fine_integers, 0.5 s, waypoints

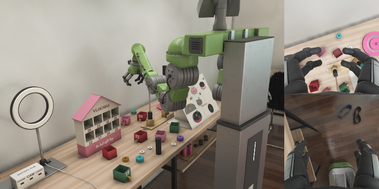R 124 -665 118, -2 -34 -94, -100 5 0, 126, tips 18 -74 147, 18 74 147, -18 74 147, -18 -74 147. L 660 22 264, 37 -5 -93, -15 -99 0, 49, tips 18 32 131, 18 -32 131, -18 -32 131, -18 32 131. Base. Camera -615 1005 674, 74 -61 -29, -65 -76 -4
12436,-66519,11764,19773,-20783,3484,12610,1843,-7387,14666,1842,7368,14672,-1842,7366,14673,-1842,-7366,14673,65967,2232,26402,30491,-2271,5935,4852,1842,3235,13148,1842,-3217,13091,-1842,-3218,13091,-1842,3219,13091,0,0,0

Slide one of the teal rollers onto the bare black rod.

12454,-66551,11728,19774,-20785,3474,12610,1843,-7381,14668,1842,7362,14674,-1842,7362,14674,-1842,-7362,14674,66022,2176,26374,30497,-2267,5933,4864,1842,3306,13179,1842,-3278,13083,-1842,-3278,13083,-1842,3280,13084,1589,-11891,1253
